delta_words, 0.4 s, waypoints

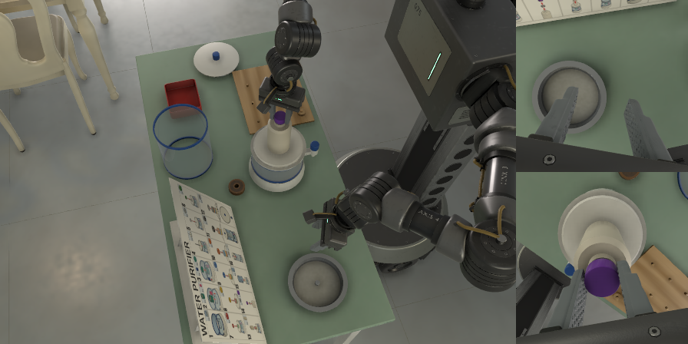R 61 1077 777, 0 100 0, -93 0 37, 33. L 147 1135 451, -35 94 5, 14 0 99, 50. Camera 2077, 0 87 49, 100 0 0

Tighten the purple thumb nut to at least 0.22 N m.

R left 1 ccw 5 close 13 L left 1 down 1 tipaway 0
